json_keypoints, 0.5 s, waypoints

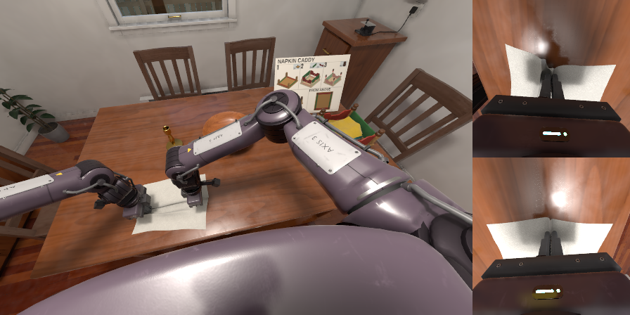R 376 92 13, 0 0 -100, -100 0 0, 2. L 378 300 13, 1 0 -100, 100 0 1, 2. Base. Head -12 56. Camera 124 -13 665, 55 -12 -83, -21 -98 0
{"right": {"points": [376.5, 92.0, 133.2, 387.2, 92.3, 13.2, 365.2, 92.4, 13.2]}, "left": {"points": [377.1, 300.5, 133.3, 388.9, 299.9, 13.4, 366.8, 300.0, 13.2]}, "base": [0.0, 0.0, 0.000], "head": [-0.208, 0.976]}

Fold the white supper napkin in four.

{"right": {"points": [375.8, 93.0, 145.2, 386.2, 92.3, 25.2, 366.2, 92.4, 25.2]}, "left": {"points": [378.5, 300.1, 145.3, 389.6, 299.8, 25.2, 366.1, 300.0, 25.4]}, "base": [0.0, -0.6, 0.000]}
